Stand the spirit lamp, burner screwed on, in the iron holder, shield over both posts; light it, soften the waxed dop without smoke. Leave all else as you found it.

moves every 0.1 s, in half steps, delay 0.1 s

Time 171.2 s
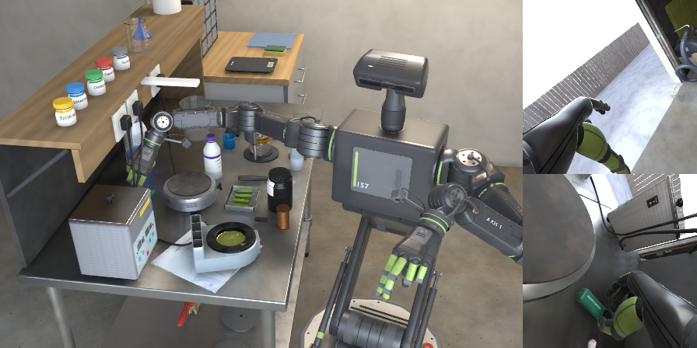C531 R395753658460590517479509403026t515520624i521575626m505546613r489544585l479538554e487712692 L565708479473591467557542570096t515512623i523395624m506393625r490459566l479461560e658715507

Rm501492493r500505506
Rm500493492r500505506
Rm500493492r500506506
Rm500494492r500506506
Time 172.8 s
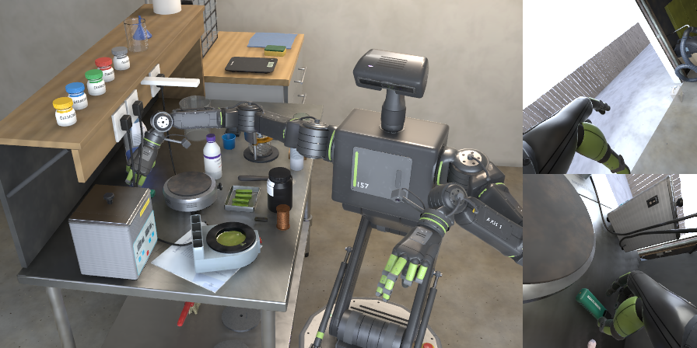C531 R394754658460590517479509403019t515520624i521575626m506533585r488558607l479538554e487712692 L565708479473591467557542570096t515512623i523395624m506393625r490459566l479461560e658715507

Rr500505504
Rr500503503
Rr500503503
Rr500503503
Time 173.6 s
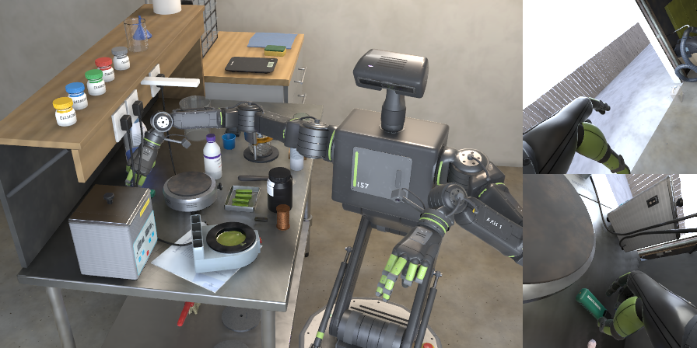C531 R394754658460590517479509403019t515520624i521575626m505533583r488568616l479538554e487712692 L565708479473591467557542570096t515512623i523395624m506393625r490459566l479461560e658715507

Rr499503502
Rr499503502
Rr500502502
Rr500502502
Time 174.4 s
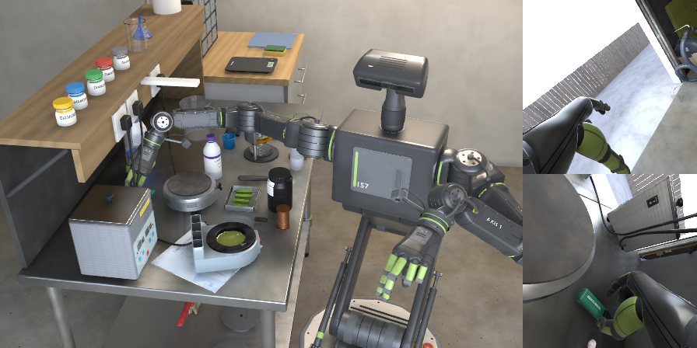C531 R394754658460590517479509403019t515520624i521575626m505533583r488574621l479538554e487712692 L565708479473591467557542570096t515512623i523395624m506393625r490459566l479461560e658715507

hold
hold
hold
hold
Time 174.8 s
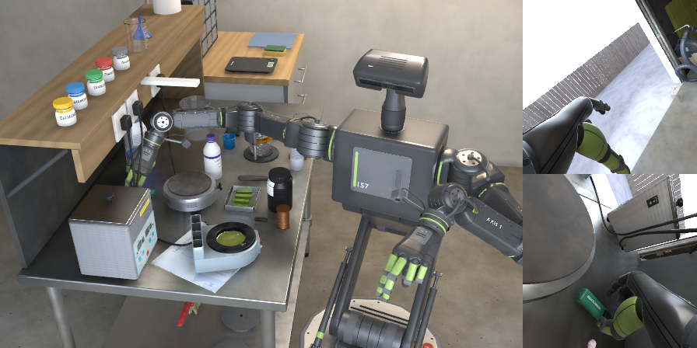C531 R394754658460590517479509403019t515520624i521575626m505533583r488576622l479538554e487712692 L565708479473591467557542570096t515512623i523395624m506393625r490459566l479461560e658715507

hold
hold
hold
hold
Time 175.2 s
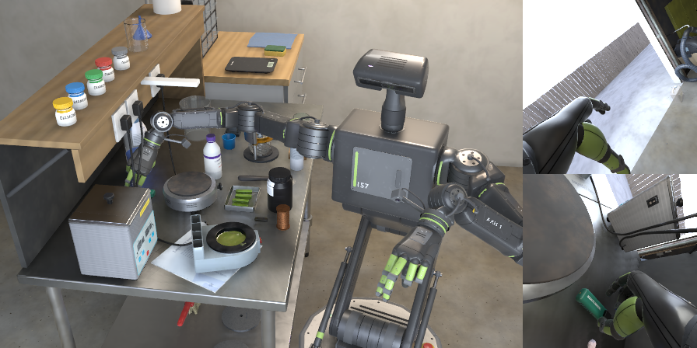C531 R394754658460590517479509403019t515520624i521575626m505533583r488576622l479538554e487712692 L565708479473591467557542570096t515512623i523395624m506393625r490459566l479461560e658715507

hold
hold
hold
R486510504497502484500
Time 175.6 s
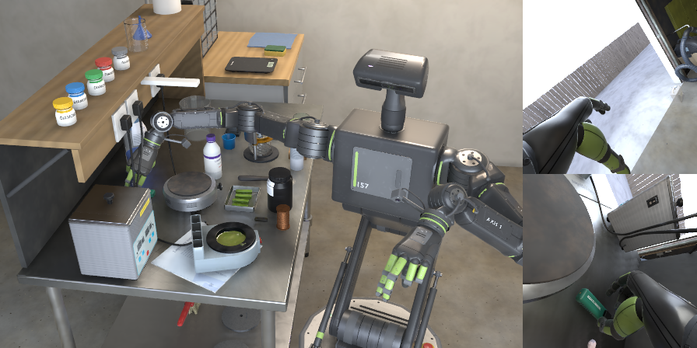C531 R394754658460590517479509403019t515520624i521575626m505533583r488576622l479538554e487712692 L565708479473591467557542570096t515512623i523395624m506393625r490459566l479461560e658715507

R470522507495504471500
R465526503496504469500
R472526503497502472500
R482524502495500477500
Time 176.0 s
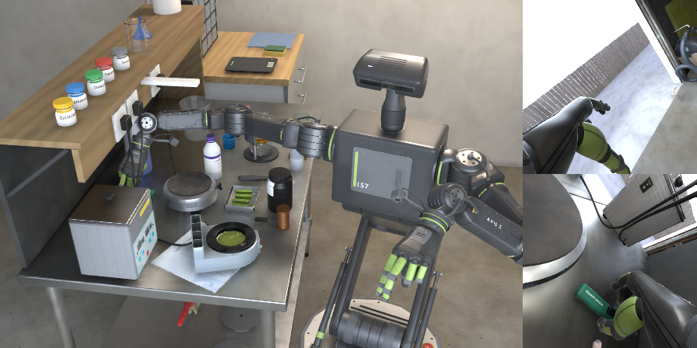C531 R389760660481597514479510403019t515520624i521575626m505533583r488576622l479538554e474708679 L565708479473591467557542570096t515512623i523395624m506393625r490459566l479461560e658715507

R489514502497500484500
R494504504
R496504505503502499500
Ri500501500
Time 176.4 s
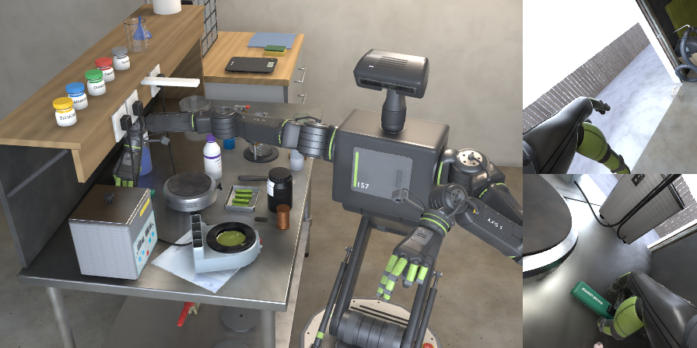C531 R388761659488599512480509402019t515520624i521574625m505533583r488576622l479538554e468706670 L566708478473591467557542570096t515512623i523395624m506393625r490459566l479461560e658715507

hold
hold
hold
hold
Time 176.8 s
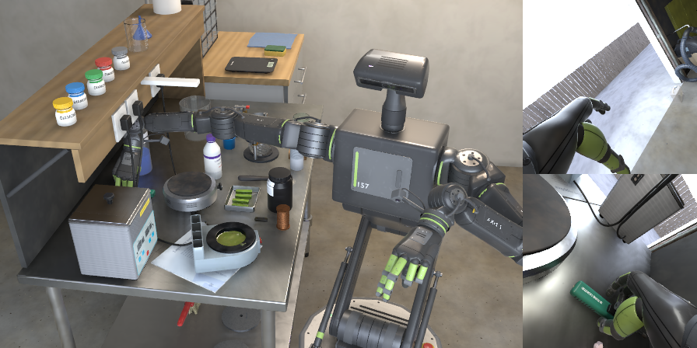C531 R387761659488599512480509402019t515520624i521575625m505533583r488576622l479538554e467706670 L566708478473591467557542570096t515512623i523395624m506393625r490459566l479461560e658715506

hold
hold
hold
hold
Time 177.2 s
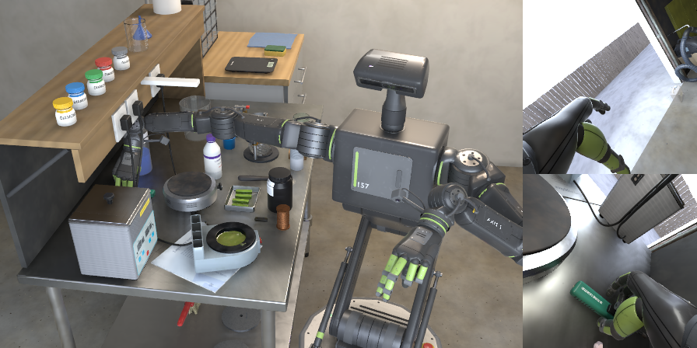C531 R387761659488599512480509402019t515520624i521575625m505533583r488576622l479538554e467706670 L566708478473591467557542570096t515512623i523395624m506393625r490459566l479461560e658715506

hold
hold
hold
hold
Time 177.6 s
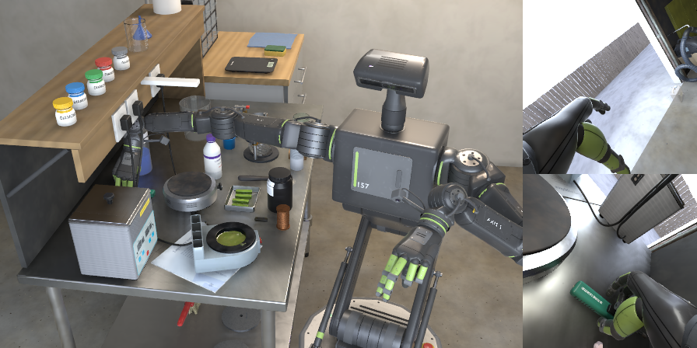C531 R387761659488599512480509402019t515520624i521575625m505533583r488576622l479538554e467706670 L566708478473591467557542570096t515512623i523395624m506393625r490459566l479461560e658715506

hold
hold
hold
hold
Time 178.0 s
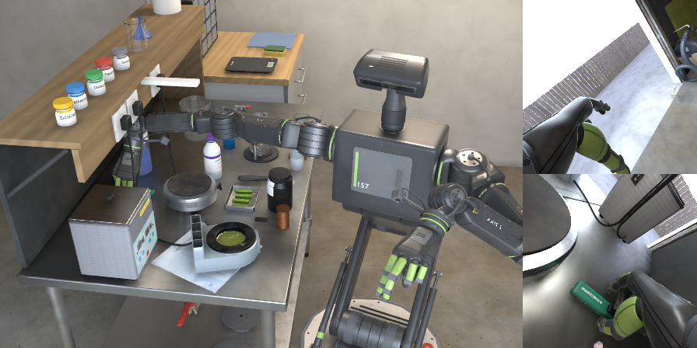C531 R387761659488599512480509402019t515520624i521575625m505533583r488576622l479538554e467706670 L566708478473591467557542570096t515512623i523395624m506393625r490459566l479461560e658715506

hold
hold
hold
hold
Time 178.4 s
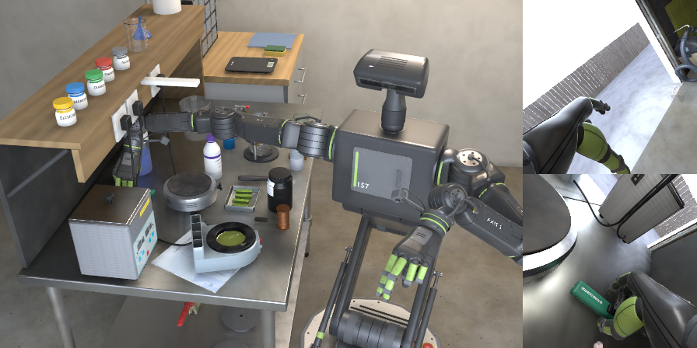C531 R387761659488599512480509402019t515520624i521575625m505533583r488576622l479538554e467706670 L566708478473591467557542570096t515512623i523395624m506393625r490459566l479461560e658715506

hold
hold
hold
hold
